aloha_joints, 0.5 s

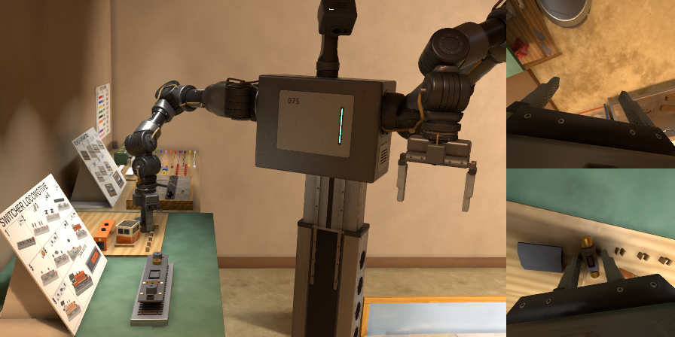R joints 91 115 -130 119 -54 -18 120, 119 -583 30, 0 0 -100, 53 85 0, 38. L joints -30 140 31 121 -58 29 156, 440 366 349, 0 0 -100, 0 100 0, 110. Torso joints 809. Base. Camera 1477 489 605, -88 -44 -21, -45 89 4
[-0.532, 2.435, 0.536, 2.104, -1.012, 0.510, 2.715, 1.00, 1.584, 2.011, -2.277, 2.074, -0.945, -0.321, 2.092, 0.35, 0.809, 0.000, 0.000, 0.000]

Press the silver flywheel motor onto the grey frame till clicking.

[-0.532, 2.435, 0.536, 2.104, -1.012, 0.510, 2.715, 1.00, 1.588, 2.006, -2.294, 2.069, -0.932, -0.324, 2.089, 0.09, 0.809, 0.000, 0.000, 0.000]
